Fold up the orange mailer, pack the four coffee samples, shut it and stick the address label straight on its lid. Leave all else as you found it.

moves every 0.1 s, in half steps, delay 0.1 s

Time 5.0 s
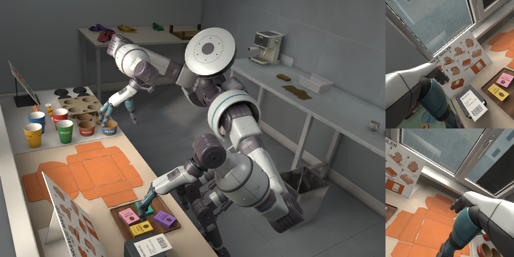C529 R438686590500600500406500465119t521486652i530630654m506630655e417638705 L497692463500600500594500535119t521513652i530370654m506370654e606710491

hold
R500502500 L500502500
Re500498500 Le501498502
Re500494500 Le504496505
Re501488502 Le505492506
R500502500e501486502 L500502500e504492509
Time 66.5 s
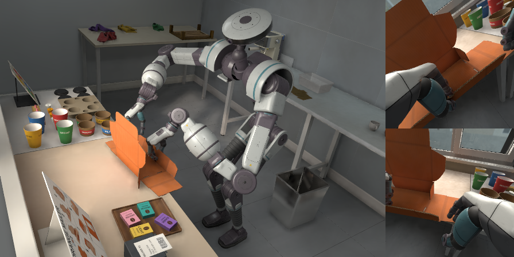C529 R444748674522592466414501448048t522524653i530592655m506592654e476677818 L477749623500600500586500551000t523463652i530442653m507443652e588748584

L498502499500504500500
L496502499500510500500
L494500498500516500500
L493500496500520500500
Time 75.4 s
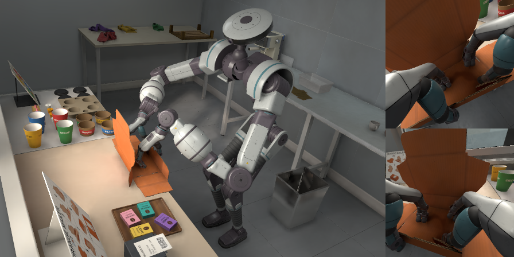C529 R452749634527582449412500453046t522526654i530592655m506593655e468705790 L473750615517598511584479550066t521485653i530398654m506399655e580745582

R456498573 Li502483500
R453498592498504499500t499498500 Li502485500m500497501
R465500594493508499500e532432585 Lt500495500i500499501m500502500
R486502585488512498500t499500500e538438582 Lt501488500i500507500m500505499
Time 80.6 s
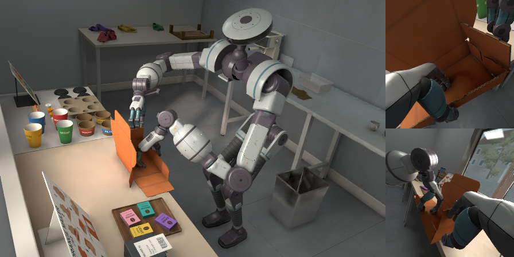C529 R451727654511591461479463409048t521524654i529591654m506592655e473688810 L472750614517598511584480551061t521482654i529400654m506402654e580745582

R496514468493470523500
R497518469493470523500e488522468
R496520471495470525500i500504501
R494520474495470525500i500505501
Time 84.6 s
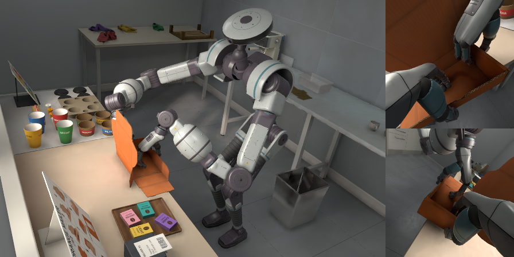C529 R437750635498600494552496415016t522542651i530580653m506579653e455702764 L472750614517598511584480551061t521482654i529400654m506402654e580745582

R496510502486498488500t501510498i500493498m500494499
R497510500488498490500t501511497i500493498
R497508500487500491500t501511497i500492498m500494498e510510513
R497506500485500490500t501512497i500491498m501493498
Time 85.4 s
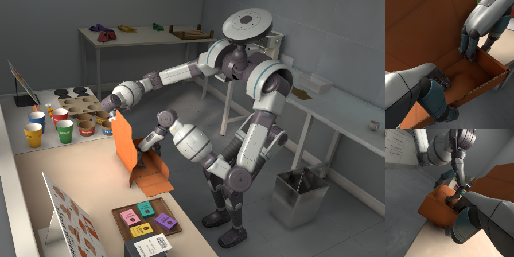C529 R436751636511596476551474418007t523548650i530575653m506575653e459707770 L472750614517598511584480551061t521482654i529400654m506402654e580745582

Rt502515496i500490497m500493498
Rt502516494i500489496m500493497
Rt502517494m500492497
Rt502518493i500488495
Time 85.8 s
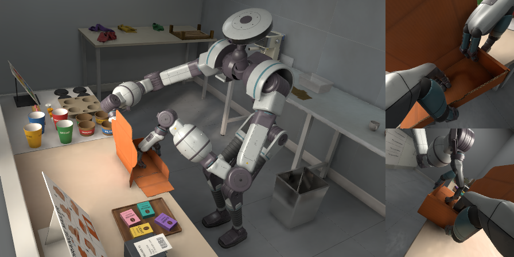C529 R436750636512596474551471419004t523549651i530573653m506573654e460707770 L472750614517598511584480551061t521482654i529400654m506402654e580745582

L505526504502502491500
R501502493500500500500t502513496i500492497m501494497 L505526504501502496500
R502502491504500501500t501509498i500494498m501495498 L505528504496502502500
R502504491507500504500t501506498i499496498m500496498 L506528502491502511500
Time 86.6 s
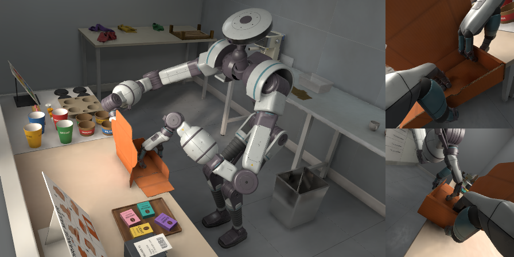C529 R436750636508598481551480416006t523547651i530573652m506573653e458705769 L474752614502600502585497552063t521483653i530400655m506400654e588746581

R504504495507500504500m500498499 L519444521504502517500i500499500
R503506497505500504500 L512434523509502523500i500499500
R503506497503500503500t500503499 L504434529512502526500e516506506
L494440537514502527500e508508512
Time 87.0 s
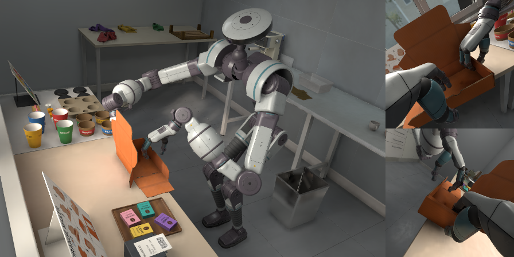C529 R436750635505599486552486416006t523547652i529573653m506573653e457704767 L476740619487599505586508551065t521485653i530399655m506399654e592747581

R501506498500498500500 L480454551515504526500
L466470568516504521500
R503506500500496500500t500503500 L455484577514504517500
Rm500498500 L451494582511502515500e465520554
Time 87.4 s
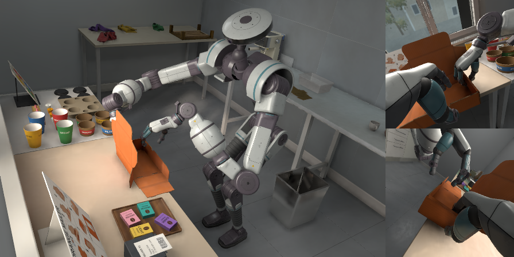C529 R436750635504599486552486416006t523547652i529573653m506573653e456704767 L472731629472595514585517551065t521485653i530399655m506399654e591750586

R503506500501496498500 L454502576509502511500e466516550
Ri500498499 L459506567506502508500e468514547
R503506500500498500500i500497499m500497499 L469512552503502505500e478512539
L479512537e486508525
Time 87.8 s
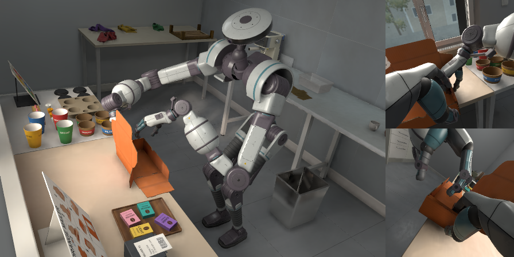C529 R436750636505599487554486417006t522547652i529574653m506573654e456703766 L461731647465591521584520550065t521485653i530399655m506399654e583754597

L489508519502500501500
hold
Rt501503499
L500500500
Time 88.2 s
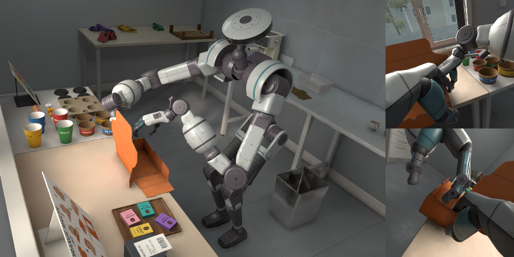C529 R436750636505599487555486417006t522547652i529573653m506572654e456703766 L459732651464591522584521550065t521485653i530399655m506399654e581755601

hold
L498502499
L498508499
L498516499
L500522500
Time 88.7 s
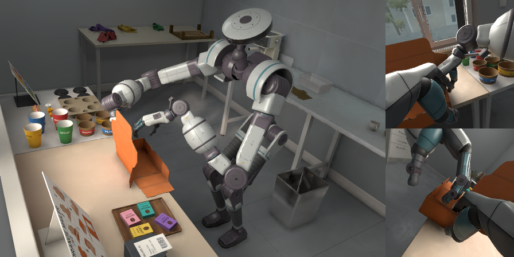C529 R436750635505599487555486417006t522547652i529573653m506572654e456703766 L459733651464591522584521550065t521485653i530399655m506399654e581755601

L501526498
L500530497
L501534496m500500501
L501542496
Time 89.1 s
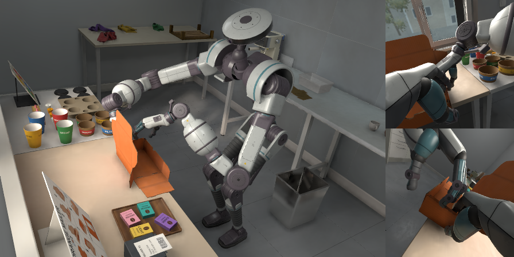C529 R436750636504599487555486417006t522547652i529573653m506573654e456703766 L459736651463590522584522550066t521485653i530399655m507399653e584756601

R501506498 L500546497m498501502
L498548499m498503503e517504499
L496546502m497504503e510502498
L496544502m497506503
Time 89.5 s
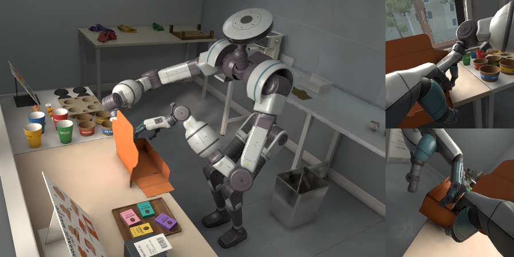C529 R437750636504599487555487417006t522547652i529573653m506573654e456704766 L460738650460589520583526550067t521485653i530399655m508397652e588757601

Lm497506504
Lm497506504
Lm496507504
Rt501502500i500499500m500499500 L495534503t500496500i500503500m498503503
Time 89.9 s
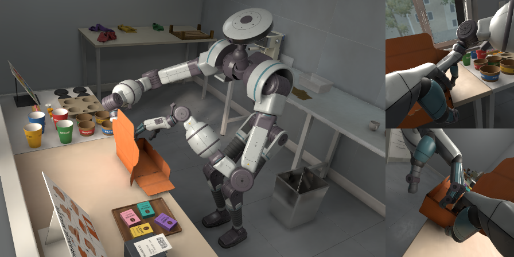C529 R437750636504599487555487417006t522546652i529573653m506572654e456704766 L460738649459589520582527550067t521485653i530399655m507397652e589757600

Rt501500500i500499500m500499500 L495522503t500495500i500505500m499506502
Rt500499500i500501500m500501500 L498504499t500495500i500505500m499509501
L501480490508502488500t500496500i500505500m499510501
Rt500499500i500502500m500502500 L512466471508502488500t500496500i500504500m499505500
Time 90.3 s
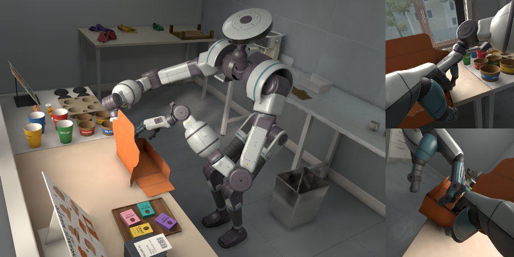C529 R437751635505599487555486417008t522545652i529574653m506573654e456704766 L460737649462590520583524550058t521481653i530404655m506400654e587756600

Rt500498500m500502500 L525460443506500490500i500503500m500503500e498480456
R503492500t500494500i500506500m500506500 L537470419506500490500t500499500i500502500e522476440
R501478498t500488501i500511501m500510500 L543482403506500490500t501488498i500509498m500506499e543476434
R500452500t500486501i500514501m500512500 L547488395506500490500t500499500i500501500m500502500e553476435
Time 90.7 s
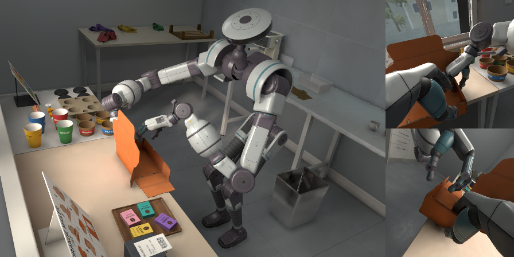C529 R437750635505599487555486417016t522542652i529578653m506577654e456704766 L466731636468592525585516551050t521477653i530408655m506406654e587753593

R500426500t500485501i500515501m500512500 L545492394506500490500t500492499i500505499m500503499e556474434
R501418498500506497500t500486500i500514501m500512500 L544494396506500490500t499505501i500495501m500499501e559472437
R507432495500514497500t500490500m500509500 L540498395505498491500e561468441
R512458492501524496500t500494500i500504500 L537506392505498491500
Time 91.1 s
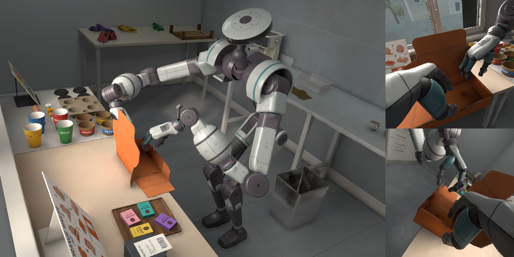C529 R437735635505599486552486416050t522524653i529596654m506593654e454699767 L475729614475592529585508551043t521473653i530410654m506409654e599747579

R516480490503532497500 L532512391506500490500i500499500
R519496490501536496500i500498500 L527518391506500490500
R519500490501538496500t500499500e505494528 L523524393505500491500
R519500490501538496500e503492524 L514534397505498491500
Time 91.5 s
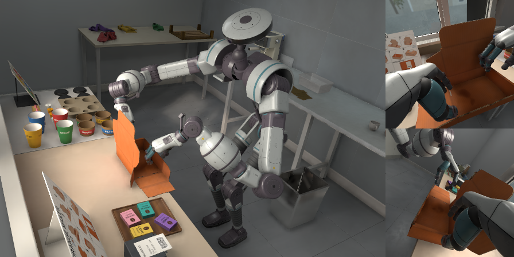C529 R440731633505599487531486406056t521520653i529598654m506596654e454696771 L482732592481593533586499552048t521476653i530408654m506408655e612741569

R519498490501538496500 L503544398505498491500
R520500488501540496500 L485546403505500491500
R520500488501540496500 L466544411505500491500
R518498489500538497500 L443536422505498491500
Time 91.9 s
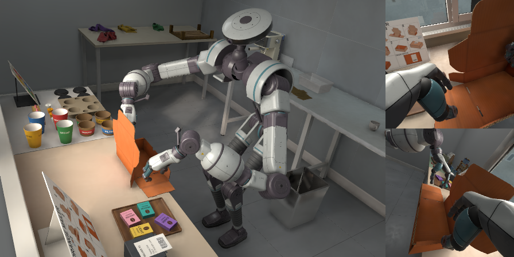C529 R444731631504599487502487401056t521520653i529597655m506596654e455696775 L481741571487592537585492552048t521476653i530408654m506408655e617736563

R518498489500538497500 L425528431505498491500
R518500489501540496500 L423520442504500493500
R519502487501540496500 L435516456502500494500
R517504486501538496500 L457512471501498496500
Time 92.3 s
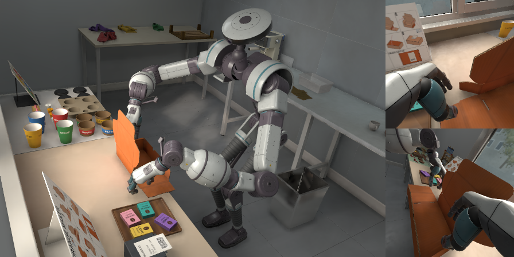C529 R448731628503599487474488404056t521520653i529597655m506596654e456698774 L467746557493591541584484551048t521476653i530408654m506408655e602733561

R514506486503538497500 L478504486
R512510486503538497500
R510512485503538497500 L499500502
R509514484503540497500
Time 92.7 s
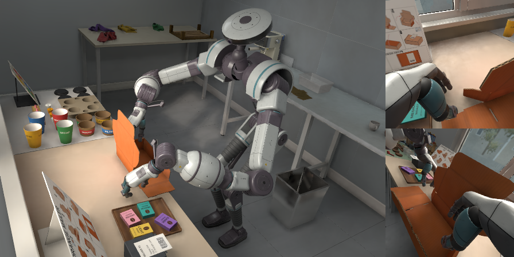C529 R451732626503599487448490415056t521520653i529597655m506596654e457705769 L463747554494591541584482552048t521476653i530408654m506408655e596731561

R509514484503540497500e506530456
R509514484503538497500e506528453
R509514484503538497500e506530450
R509528484503534497500e510534454
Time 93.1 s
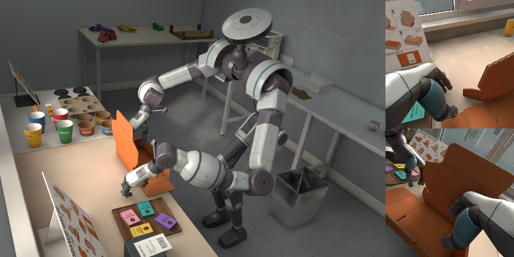C529 R452735622502599488426493433056t521520653i529597655m506596654e459711760 L463747554494591541584483552048t521476653i530408654m506408655e596731561

R506546487503526497500e516534466
R502562491501518498500e520532483
R500574494e523530498
R498570499e520524507
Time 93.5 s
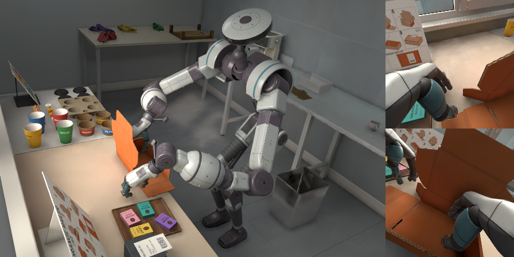C529 R453745620502599488415495447056t521520653i529597655m506596654e462718753 L463747554494591541584483552048t521476653i530408654m506408655e596732561

R500558500e515518507
R500538500500500500500e510512506
R500538500
R497540500
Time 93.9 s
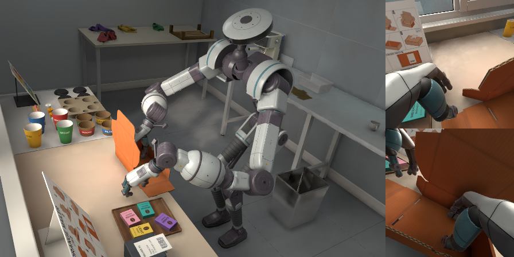C529 R453752620502599488415496447055t521521652i529597655m506596654e464721754 L463747555493591541584483552048t521476653i530408654m506408655e596732561

hold
R499540502
Rt502499502m500501501
Rt502498502
hold
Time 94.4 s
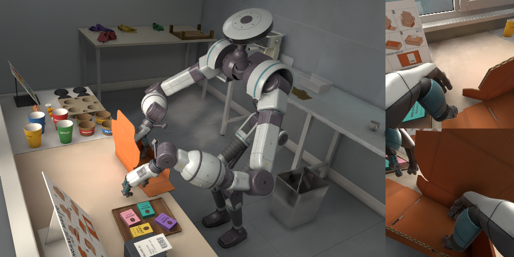C529 R453752619503599489415497447055t521521653i529597655m506596654e464721753 L463747555494591541584483552048t521476653i530408654m506408655e596732561

hold
L493506496
Rt502497501 L491508495
hold
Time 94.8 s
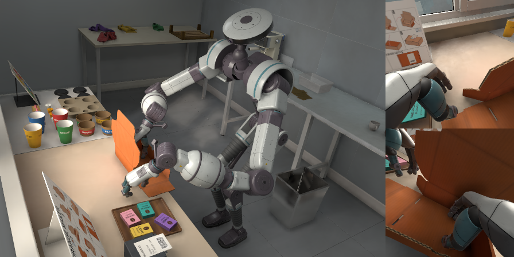C529 R453752619503599490415497447055t521521653i529597655m506596654e464721753 L463747555493591541584483552048t521476653i530408654m506408655e596732561

Rt502496501m500501501 L495504496
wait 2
Rt503496501 L491506511506498502500
Rm500502501 L485508527512496508500
L482510545521494513500
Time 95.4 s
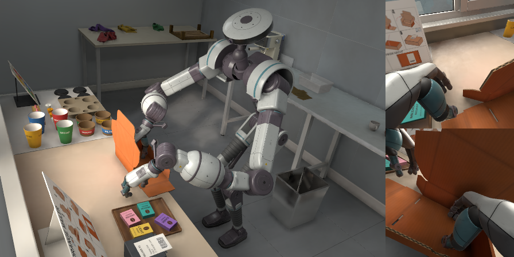C529 R453752619503599490415497447055t521521653i529597655m506596654e464721753 L462747555493591542584483552048t521476653i530408654m506408655e595732561

Rt503495501 L487510555525492516500
L516508555521492513500
Rm500503501 L550508553512494508500
L574506552501498508500
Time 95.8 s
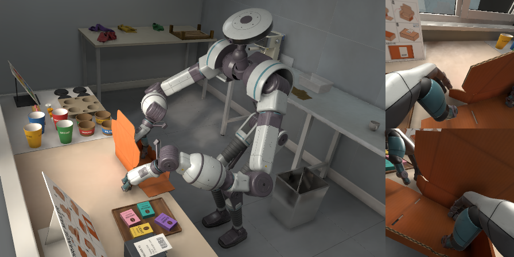C529 R453752619503599489415497447055t521520653i529597655m506595654e464721753 L461748567482582554583483554048t521476653i530408654m506408655e599740569

L576510562494502513500
L552514584489502519500
Rm500504501 L523514590484502525500
Rt503494501 L489516587481502528500
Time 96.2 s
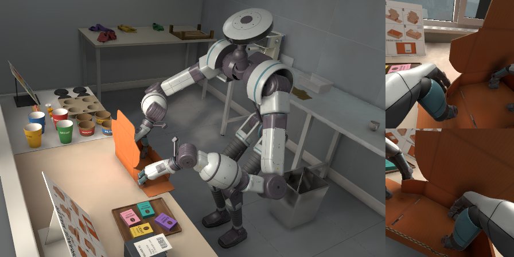C529 R453752620503599489415497447055t521521653i529597655m506596654e464721753 L476748579473582550583494555049t521476653i530407655m506408655e619746575

L461514574481502528500
Rm499504501 L442512550484502525500i500502500
L440510528486500522500
L454508511490500515500
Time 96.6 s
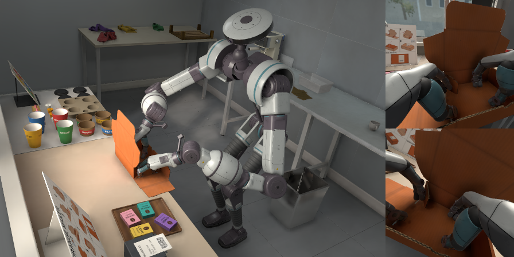C529 R453752620503599489415497447055t521521653i529597655m506596654e464721753 L470750595456581540582518554048t521476653i530409654m506408655e622754589

L472508505494500510500i500499500
Rt504493501 L482510500m501495500
Rm500504501 Lm501494501
Lm501493501
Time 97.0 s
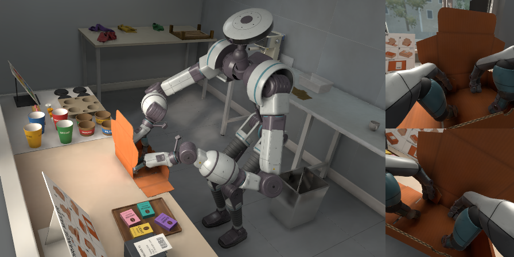C529 R453752620503599490415497447055t521521653i529597655m505596654e464721753 L464750596449579535580528554045t522476653i530408655m505413654e620756594

Rt503492501 Lm501491501
Rt503491501 Lm501491501
Lm501490501
Rt503490501m501503501 Lm501490501
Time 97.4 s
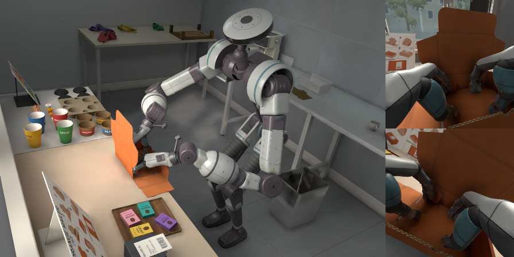C529 R453752620503599490415497447055t521521653i529597655m505597654e464721753 L464750596449578535580528554045t522475653i530408654m505411654e620757594

hold
L492508494500502497500t498503501m502490501
Rt503489501 L499506486502504494500m502490501
L520502464507504485500t497504501
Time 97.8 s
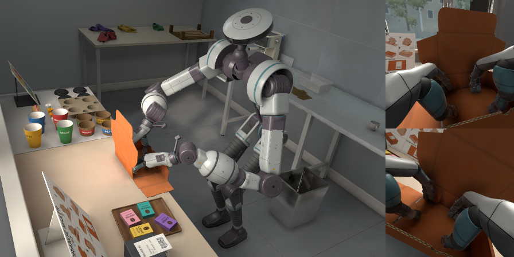C529 R453752620503599489415497447055t522521653i529597655m506597654e464721753 L464750596449579535580527554045t523474653i530408654m506410654e620757594

L542498438514502478500m500490501
Rt502489501 L556496424517500470500t498502500
L563494425514500468500t501499499m499503500
Rt502489501 L567494439499498470500m499507499
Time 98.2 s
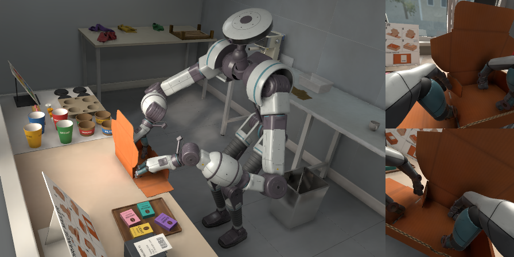C529 R453752620503599489415497447055t522520653i529597655m506596654e464721753 L471750589458581541582515555053t520478654i530408654m507400655e623751583

L566498454487494476500
Rt501489501m500504501 L540502474487496484500m499504500
Rt501488501
Rm499504501 L497504497
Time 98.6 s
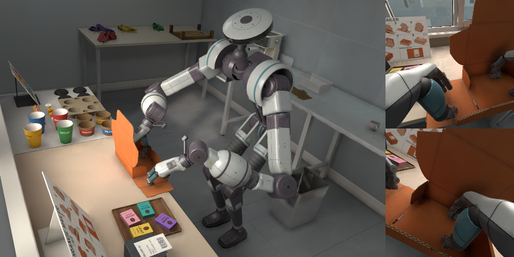C529 R453752620503599489415497447055t522521653i529597655m506596654e464721753 L486748577473588538582501558049t521476653i530408654m506407654e629744574

hold
L504502498
L533504502497494497500
L560506509495488496500
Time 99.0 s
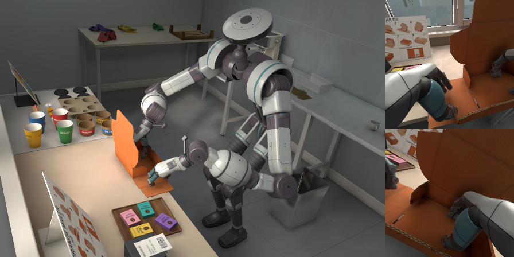C529 R453752619503599489415497447055t522521653i529597655m506596654e464721753 L486749577473589538582500557048t521476653i530408654m506407655e629743574

L566508530503486503500
Rm500504501 L546510547515486510500
L501510543518484513500
L454508524515484513500
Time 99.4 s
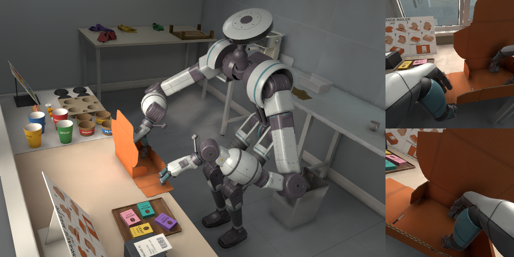C529 R453752619503599489415497447055t521521653i529597655m505596654e464721753 L498749583468587537576500565048t521476653i530408654m506407655e643745581

L418506498509486508500
Rm501504501 L404506484503490503500
L403504499500502500500
L413504525500516500500
